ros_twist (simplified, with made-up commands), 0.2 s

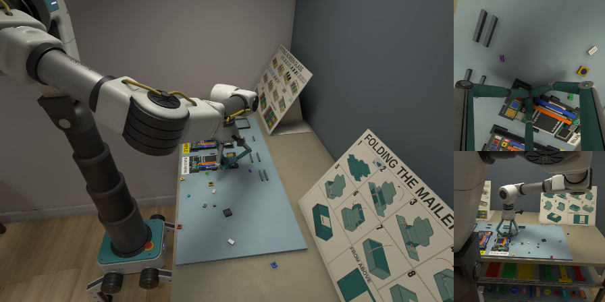R 490 -66 -2, 0 0 -100, -100 5 0, 6, tips 0 -8 167, 9 4 167, -9 5 167. Base. Camera 432 -774 633, 6 79 -61, 99 -11 -4

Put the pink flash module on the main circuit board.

twist: {linear: {x: 0.001, y: 0.002, z: 0.001}, angular: {x: 0.00, y: 0.00, z: 0.00}}
gripper: {position: 0.013}
thumb: {thumb_x: 0.000, thumb_y: -0.010, thumb_z: 0.002}
index: {index_x: 0.017, index_y: 0.008, index_z: 0.002}
middle: {middle_x: -0.008, middle_y: 0.005, middle_z: 0.002}
cmd_vel: {linear: {x: 0.000, y: 0.000}, angular: {z: 0.00}}
